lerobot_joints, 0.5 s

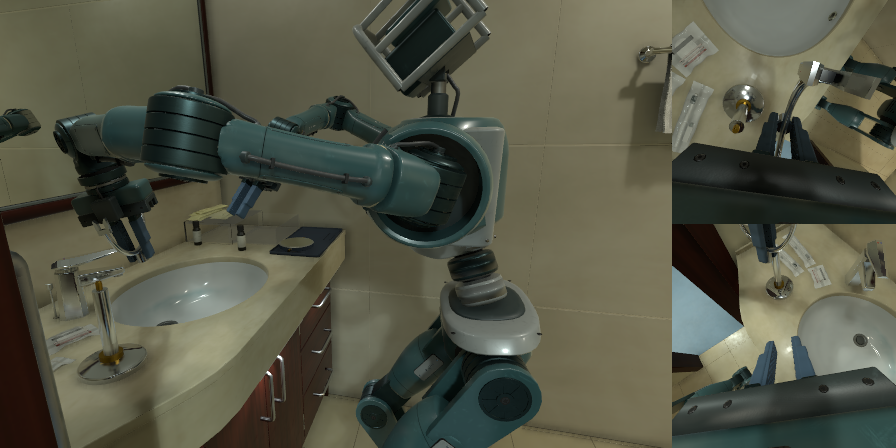R joints 117 30 -106 115 -91 44 27, 440 36 236, 35 54 -77, 89 -45 9, 22. L joints 108 37 -107 69 -60 92 -41, 535 226 199, -15 -20 -97, -93 -30 21, 18. Torso joints 347. Base. Camera 57 767 406, 21 -94 -25, -98 -22 -2
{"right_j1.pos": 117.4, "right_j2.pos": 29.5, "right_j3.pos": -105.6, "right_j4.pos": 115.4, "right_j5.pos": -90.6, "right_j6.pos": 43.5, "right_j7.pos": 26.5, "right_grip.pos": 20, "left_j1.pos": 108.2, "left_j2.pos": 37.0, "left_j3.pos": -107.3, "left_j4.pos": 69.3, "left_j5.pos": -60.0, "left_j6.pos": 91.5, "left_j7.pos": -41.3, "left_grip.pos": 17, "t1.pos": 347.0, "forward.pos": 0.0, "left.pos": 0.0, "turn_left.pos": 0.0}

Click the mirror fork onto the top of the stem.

{"right_j1.pos": 116.2, "right_j2.pos": 40.2, "right_j3.pos": -109.7, "right_j4.pos": 116.6, "right_j5.pos": -82.6, "right_j6.pos": 49.7, "right_j7.pos": 5.3, "right_grip.pos": 20, "left_j1.pos": 110.9, "left_j2.pos": 38.2, "left_j3.pos": -110.6, "left_j4.pos": 67.8, "left_j5.pos": -72.3, "left_j6.pos": 89.5, "left_j7.pos": -67.7, "left_grip.pos": 0, "t1.pos": 346.8, "forward.pos": 0.0, "left.pos": -0.1, "turn_left.pos": 0.0}
